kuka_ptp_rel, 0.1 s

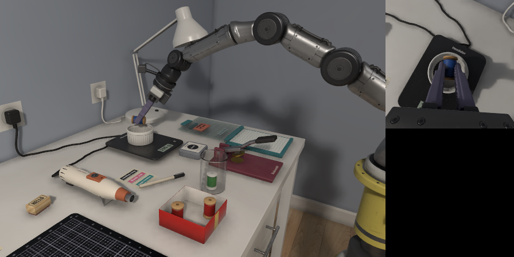R joints 1 62 -4 59 24 33 140, 731 35 97, 52 21 -83, 37 -93 0, 16. Camera 125 757 432, 45 -81 -37, -87 -49 3

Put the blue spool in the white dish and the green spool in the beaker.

PTP_REL {A1 -0.06, A2 0.37, A3 0.28, A4 -0.02, A5 0.36, A6 -0.60, A7 -0.40}
GRIP(8.7)
